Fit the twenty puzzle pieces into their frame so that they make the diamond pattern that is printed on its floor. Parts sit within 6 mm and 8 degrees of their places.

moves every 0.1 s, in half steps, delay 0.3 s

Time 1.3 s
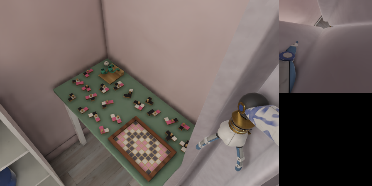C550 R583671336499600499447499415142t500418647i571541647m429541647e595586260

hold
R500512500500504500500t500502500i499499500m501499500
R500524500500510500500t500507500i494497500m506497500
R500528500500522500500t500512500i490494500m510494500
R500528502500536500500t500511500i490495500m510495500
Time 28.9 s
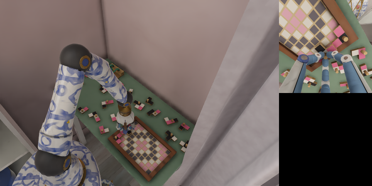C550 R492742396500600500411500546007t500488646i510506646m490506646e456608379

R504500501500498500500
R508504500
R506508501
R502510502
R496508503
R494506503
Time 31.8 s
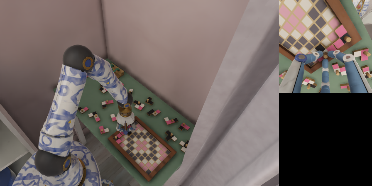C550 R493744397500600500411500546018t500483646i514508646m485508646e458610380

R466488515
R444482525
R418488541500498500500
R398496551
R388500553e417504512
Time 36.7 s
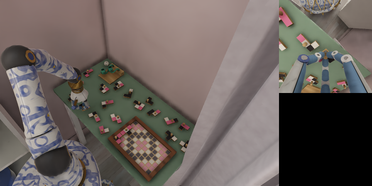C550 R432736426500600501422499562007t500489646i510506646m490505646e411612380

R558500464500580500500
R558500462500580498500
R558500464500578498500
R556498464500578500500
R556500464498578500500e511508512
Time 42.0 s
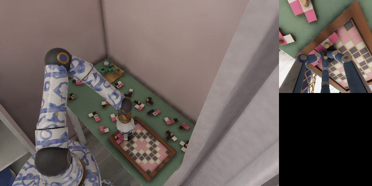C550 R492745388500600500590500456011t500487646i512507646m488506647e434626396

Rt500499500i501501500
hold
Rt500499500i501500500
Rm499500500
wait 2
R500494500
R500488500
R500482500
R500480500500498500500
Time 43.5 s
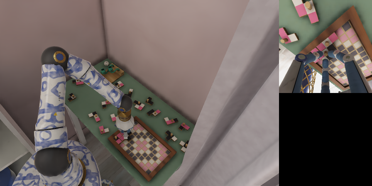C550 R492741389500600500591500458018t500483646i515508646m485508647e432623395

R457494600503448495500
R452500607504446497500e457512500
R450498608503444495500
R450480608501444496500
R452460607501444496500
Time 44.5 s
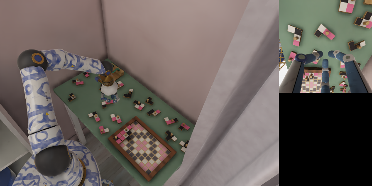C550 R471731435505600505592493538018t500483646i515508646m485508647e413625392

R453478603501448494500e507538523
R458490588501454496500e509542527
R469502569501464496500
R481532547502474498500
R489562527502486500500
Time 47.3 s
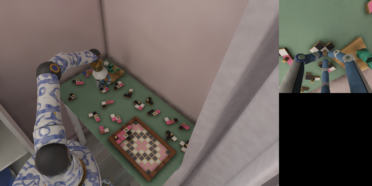C550 R454743477510599510542487590018t500483646i515508646m485508647e416649403

Rt500504501i496498500m505498500e494508501
Rt500504500
R500500500t500506500i496498500m505497500
Rt500506500i496498500m505497500
Rt500501499i498499499m502498498
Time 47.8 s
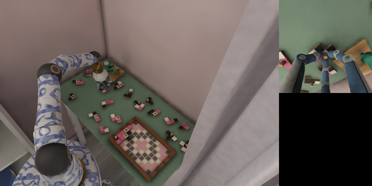C550 R454747477510599510542487590016t500484647i514508646m486508647e416652404

Rt500504497i494496496m507496495
Rt500507495i490494493m511494492
hold
R500494500
R502474500m510495495
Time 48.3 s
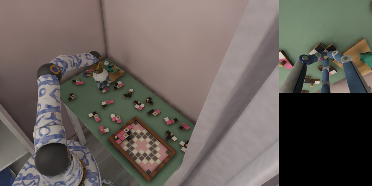C550 R454747477510599510542487590009t500488647i511507647m489506647e416652404

R503404495500502500500
R506342489500504500500
R516350468498512500500e491412465
R528400448498520502500e487430466
R542472422498530502500
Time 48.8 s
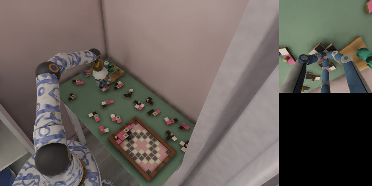C550 R455738477510599510543486589007t500488646i510506646m490506646e415646402

R550528402496536503500
R555552395496538503500
R556558391498540502500e501488494
R556556391498542500500
R554552393496540501500
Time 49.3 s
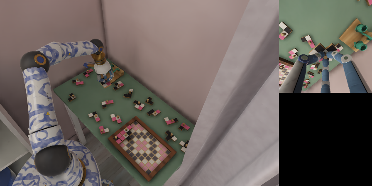C550 R463720460510599508561488578007t500489646i510506646m490506646e413628394

R554538393496540501500
R556522393498540500500e524490499
R556510391498540500500e526488497
R556502391498540500500e532486498
R556498393498540498500
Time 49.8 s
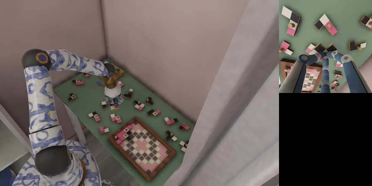C550 R478734431510600503586490550007t500489646i510506646m490506646e416625393

R555498395496540499500
R556498393498540498500
R556498393498538498500e553496502
R554500393498538498500e554504504
R554500393497540496500
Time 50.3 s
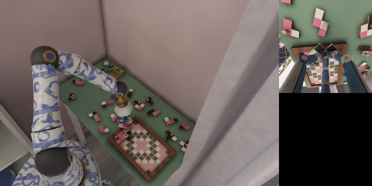C550 R493735401509600498598491515007t500489646i510506646m490506646e426621392

R556498393497540496500
R555498395497540496500
R546500411498532498500
R535502430498524498500e551514500
R523508453498518498500
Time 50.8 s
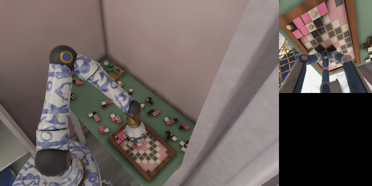C550 R509735372510599494597489478007t500489646i510506646m490506646e443620392

R513514473498512498500
R506524489
R502528498
R500520500
R500508500
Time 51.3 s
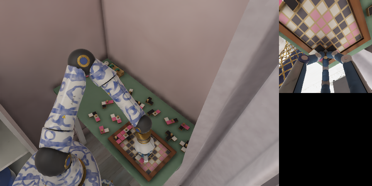C550 R517737355509599490590488457007t500489646i510506646m490506646e457623391

hold
hold
hold
R498500502500502500500
R499504504502504500500
R498508502
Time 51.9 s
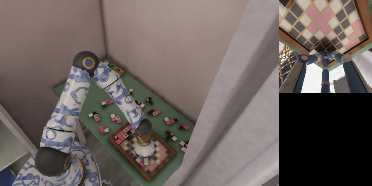C550 R518741354509599490589487457007t500489646i510506646m490506646e460625392

R498512500
R498510498
R497508496
R497508496
R498506498
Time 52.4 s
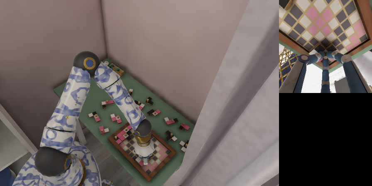C550 R517743355509599491589488456007t500488646i510506646m490506646e460626392

R498504500
hold
hold
Rt500506497i493496496m507496496
Rt500502499i498499499m503499499
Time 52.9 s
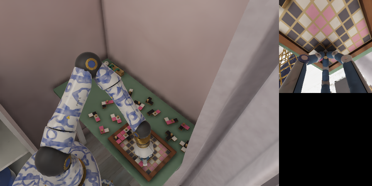C550 R517745354509599491589487455007t500489646i510506646m490506646e461627392

Rt500499500i501500500m499500500
Rt500498500i501500500m499500500
Rt500498500i501501500m498501500
Rt500497500i502501500m498501500
Ri502501500m498502500
Rt500498500m498501500
Rt500498500m498501500
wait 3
R500494500
R500488500
R500482500
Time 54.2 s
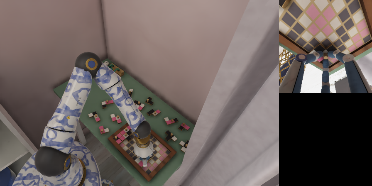C550 R517745354509599491589487456017t500484646i514508646m486509647e461627393

R500480500i501500500
R503484504
R509490513
R522488530500500502500
R536482550e491518514
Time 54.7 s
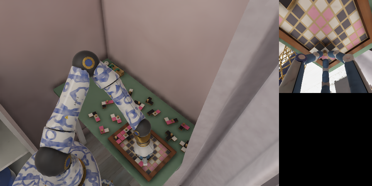C550 R517741355509599491589487456017t500483646i514508646m486509647e460625392

R551488572503498504500e500530518
R561498592505498505500e514538518
R568502599507498505500e525542513
R568502599507498503500
R569502601507500503500
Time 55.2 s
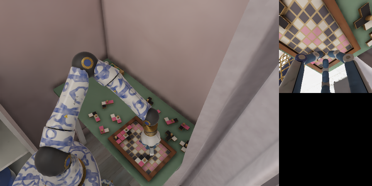C550 R524738365508599491589489456018t500483646i515508646m486509647e458628394

R569502601507500505500
R569504601507498505500
R568502599507498505500
R557502584507498503500
R545502564506500501500i500501500
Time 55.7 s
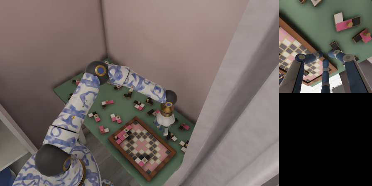C550 R544738395502600496590496456018t500483646i515508646m486509647e467641397

R531506545506500501500
R520512527
R509518513
R503520504e500516502
R500514502
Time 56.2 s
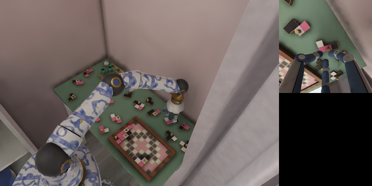C550 R556739413500600498590500457018t500483646i515509646m486509647e481653394

R500506500
hold
hold
hold
hold
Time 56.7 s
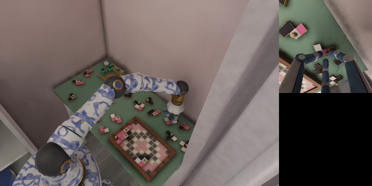C550 R557743414500600500590500457018t500483646i515509646m486509647e483657393

hold
R504502499
R508508498
R506516499
R502520500
R500516500
R500508500t500502500i498499500m502498500
R500504500t500504500i496498500m504497500
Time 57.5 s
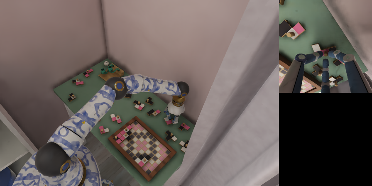C550 R558745414500600500590500457018t500483646i515509646m486509647e484658393

Rm504497500
Rt500504500i496497500m505497499
Rt500504500i496497500m505497499
Rt500500499i499499499m502499499
Rt500503498i495497497m505497497
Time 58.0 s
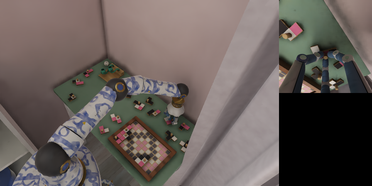C550 R558747414500600500590500457011t500486646i512508646m488507647e484660393

Rt500506496i491495494m509495494
R500498500t500508496i490495494m510494494
R500494500t500507497
R500486500i491495495m509495495
R498472498500496500500
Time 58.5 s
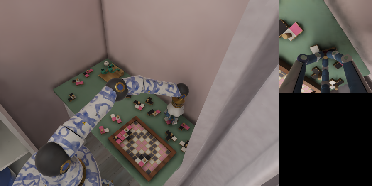C550 R558747414500600500590500457007t500488646i511506646m491505646e484660393

R491460498500490500500
R479454498500476500500
R464456495500460500500
R449472492500442500500e452450516
R437490490500426500500e446454517
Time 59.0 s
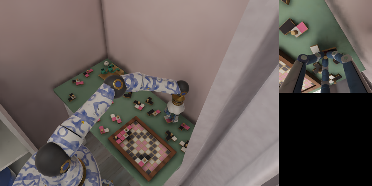C550 R557740414500600500593500463007t500488646i510506646m491505646e483655393

R432498487500420500500e447452510
R430498487498420500500
R430498487498418500500
R430498487498418502500
R430498487498418502500
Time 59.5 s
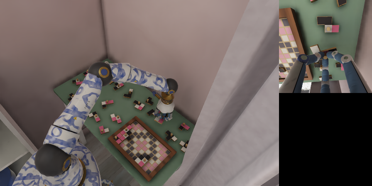C550 R541736411501600501597499523007t500488646i510506646m491505646e470641396

R430498487498418500500e463454487
R430500487500420500500e465456487
R433500489500422500500
R443498489498432500500
R456500492498446500500
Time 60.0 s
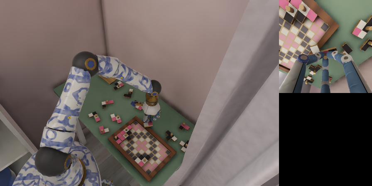C550 R522736407501600500553499585007t500488646i510506646m491505646e459627393

R471506496498466502500
R483514495498480502500
R493524497
R498528500
R500518500500500500500
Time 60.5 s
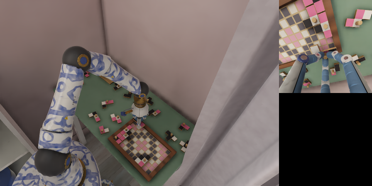C550 R510737405500600500506500600007t500488646i510506646m491505646e454618389

R500508500
hold
hold
hold
R502500498500502500500
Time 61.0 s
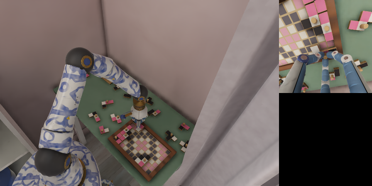C550 R509742405500600500503500600007t500488646i510506646m491505646e455620390

R504504497500506500500
R504508497
R502510500
R501510504
R501508506
R501508504
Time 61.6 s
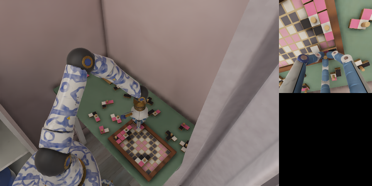C550 R510743404500600500506500600007t500488646i510506646m491505646e456621390

R500506500
R500504500
hold
hold
Rt500504498i496497498m504497498
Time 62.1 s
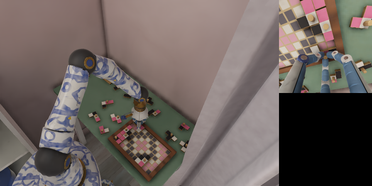C550 R510745405500600499506501600007t500488646i510506646m491505646e457623391

Rt500501500i499500500m500500501
Rt500499500i501501500m499501500
Rt500498500i501501500m499501500
Rt500498499i502501499m498501499
Rt500498500
Rt500498500i502501500
Rm497502500
hold
Rt500499501i501501501m498502501
hold
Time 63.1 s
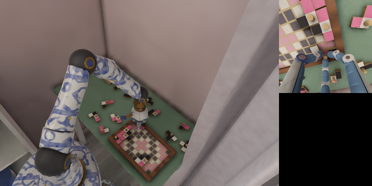C550 R510745405500600500506500600013t500485646i513508645m488506646e457623391

hold
Ri501500500
R500496500
R500492500
R500486500e489494498
R500480500e487492496
R500480502e491492496
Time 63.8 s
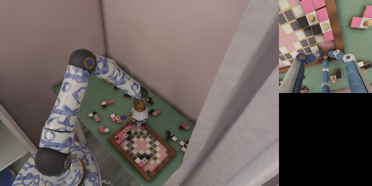C550 R510745405500600500506500600018t500483647i515509646m485509647e457623391

R499488506e494496499
R500490522500502500500e491504506
R500486541500504500500e486508511
R500486563500506500500e483518518
R499492588500508500500e485534525
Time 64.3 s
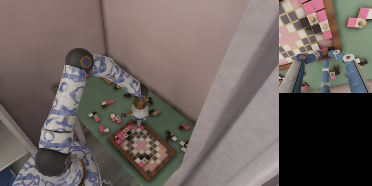C550 R510741406500600500506500600018t500483647i515508646m485509647e455621391

R498498602500508500500e487546529
R500502602502508500500e494552530
R500502594502508500500
R499500576502506500500
R499504555502506500500
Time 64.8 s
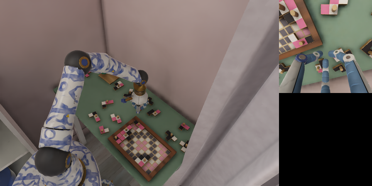C550 R510738428500600499513501599018t500483647i515508646m485509647e451628396

R499508537
R500514518
R501520506
R500518502
R500510500
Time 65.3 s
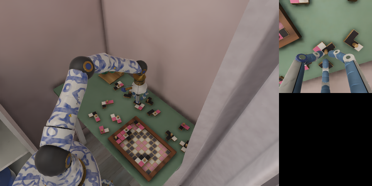C550 R510740444500600499518501598018t500483647i515508646m485509647e452639401

hold
hold
hold
hold
hold
hold
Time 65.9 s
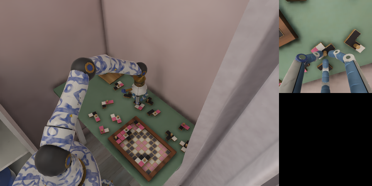C550 R510743445500600500518500598018t500483647i515508646m485509647e452642402

R504504499
R506510499
R506516499
R502520500
R500518500
R500510500t500503500i498499500m503498500
Rt500506500i496498500m505497500
hold
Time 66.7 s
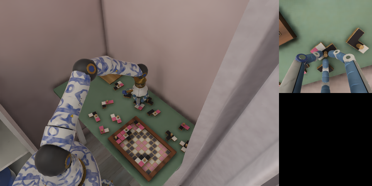C550 R511746444500600500518500598018t500483647i515508646m485509647e454644402

R498500500t500506500i496498500m505497500
Ri496498500m505497500
Rt500503498i496498498m505497497
Rt500506496i492495495m509495494
Rt500508495i489494493m511493492
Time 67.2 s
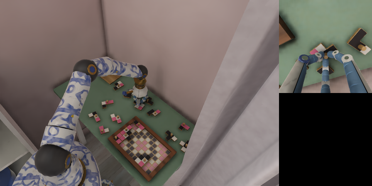C550 R511747444500600500518500598009t500488647i512507647m489506647e454644402

Ri490494494m510494493
R500494500
R500486500m510495494
R499472494500504500500
R497460486500510500500
